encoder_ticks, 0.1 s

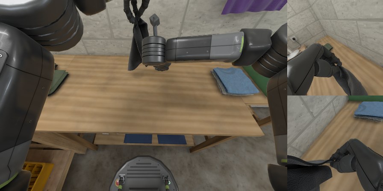R joints 112 21 -101 103 -125 92 -2, 594 -56 947, 65 36 -67, 28 -93 -24, 0, tips 15 41 125, 23 51 126, 4 49 125, -13 47 122, -27 49 109. L joints 128 -10 -102 49 69 -113 116, 620 27 1122, 34 16 -93, -31 -91 -27, 0, tips 13 -41 125, 26 -49 125, 3 -52 127, -13 -47 122, -28 -49 109. Torso joints 195. Base. Head 0 46. Camera 146 -1 1269, 58 0 -81, 0 -100 0
3322,2284,894,3225,626,3100,2024,0,15,41,125,23,51,126,4,49,125,-13,47,122,-27,49,109,3508,1939,883,2604,2831,760,3372,0,13,-41,125,26,-49,125,3,-52,127,-13,-47,122,-28,-49,109,195,0,0,2048,2049,2569

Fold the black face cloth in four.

3325,2293,892,3232,622,3090,2007,0,19,71,110,19,32,117,5,42,121,-13,48,122,-27,50,109,3510,1952,886,2627,2830,768,3370,0,19,-71,110,20,-37,120,5,-41,122,-13,-48,122,-28,-49,109,195,0,0,2048,2047,2569
